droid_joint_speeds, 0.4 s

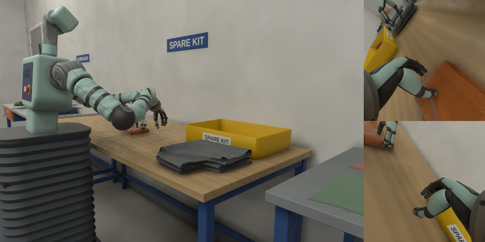R joints 24 55 -19 120 66 -76 44, 490 -244 107, 13 5 -99, 92 37 14, 37, tips 13 14 104, 17 64 105, 3 64 105. L joints 59 23 -37 67 100 -96 -24, 545 64 44, 0 14 -99, 0 99 14, 49, tips 12 -8 105, 18 -70 105, 3 -70 105. Torso joints 250. Base. Camera -288 -1369 349, 63 76 -16, 77 -63 0

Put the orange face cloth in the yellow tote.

[0.00, 0.00, 0.00, 0.00, 0.00, 0.00, 0.00, 0.54, 0.000, 0.000, 0.000, 0.000, 0.000, 0.000, 0.000, 0.000, 0.000, -0.03, -0.03, 0.00, -0.05, -0.05, 0.06, -0.07, 0.38, 0.000, 0.000, 0.000, 0.000, 0.000, 0.000, 0.000, 0.000, 0.000, 0.000, 0.000, 0.000, 0.000]
